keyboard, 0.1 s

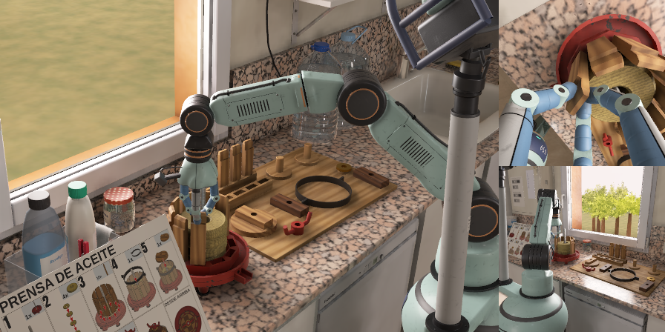R -84 864 1444, 1 100 0, 5 0 100, 3, tips 0 -14 146, 4 5 145, -6 5 144. Base. Camera 1060, 2 45 89, 100 -4 0

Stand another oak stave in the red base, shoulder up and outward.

> f5 z28
